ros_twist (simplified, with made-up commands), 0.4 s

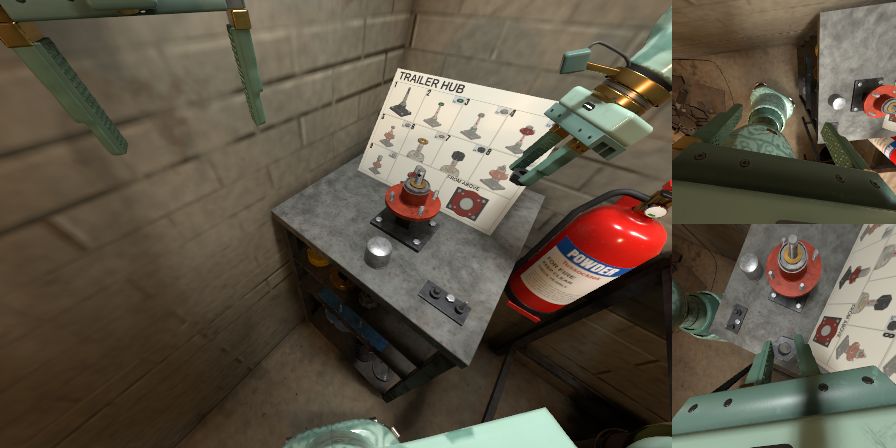R 447 -393 207, 11 39 -91, 96 -28 0, 29. L 406 81 344, 2 -1 -100, 30 -95 1, 110. Base. Camera 179 -14 431, 67 -12 -73, -17 -98 0

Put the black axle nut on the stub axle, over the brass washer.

right_twist: {linear: {x: 0.103, y: 0.172, z: 0.009}, angular: {x: -0.01, y: 0.00, z: 1.02}}
right_gripper: {position: 0.000}
left_twist: {linear: {x: 0.000, y: 0.000, z: 0.000}, angular: {x: 0.00, y: 0.00, z: 0.00}}
left_gripper: {position: 0.110}
cmd_vel: {linear: {x: 0.000, y: 0.000}, angular: {z: 0.000}}
